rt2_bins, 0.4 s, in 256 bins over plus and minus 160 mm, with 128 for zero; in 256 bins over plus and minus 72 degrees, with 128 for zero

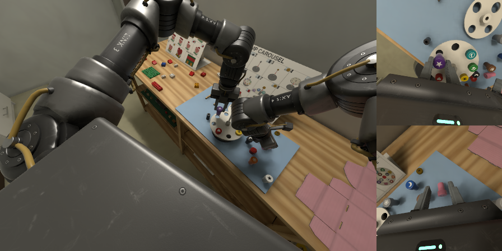R 529 -138 89, 43 -57 -71, -80 -60 0, 43. L 539 129 138, 0 0 -100, 26 -97 0, 29. Camera 110 39 597, 47 30 -83, 54 -84 0

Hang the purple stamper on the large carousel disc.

0 128 128 100 128 128 128 156 129 129 110 128 128 128 201
